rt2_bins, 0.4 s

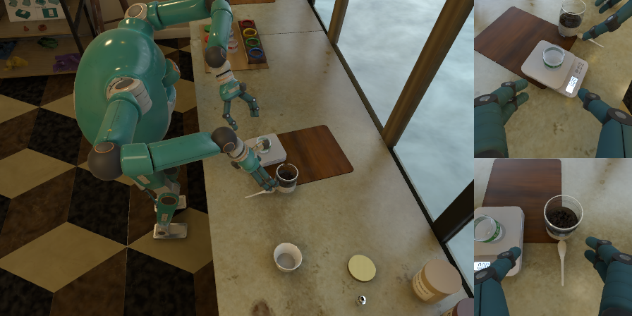R 451 -456 88, 55 11 -83, 23 -97 3, 101, tips 0 -60 145, 12 58 147, -12 58 147. L 411 -236 108, 38 -49 -79, -79 -61 0, 77, tips 0 48 145, 12 -47 147, -12 -46 146. Base. Camera 283 -1107 983, 7 62 -78, 99 -10 1

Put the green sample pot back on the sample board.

0 138 118 128 147 70 132 50 128 128 128 128 128 128 128 128 128 128 128 128 128 128 128 98 128 128 128 128 128 128 128 128 128 128 128 128
